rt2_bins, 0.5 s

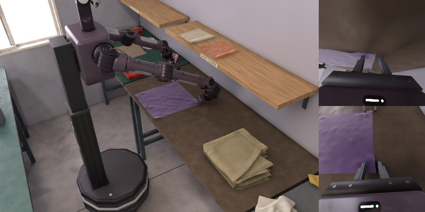R 617 -205 16, -4 70 -72, 100 2 -3, 35. L 621 91 16, -5 -70 -71, 100 -4 -3, 42. Base. Camera -274 -1549 1176, 33 73 -59, 89 -46 -7

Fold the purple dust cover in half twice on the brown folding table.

0 127 128 128 127 129 128 185 127 128 128 129 128 129 186 128 128 128
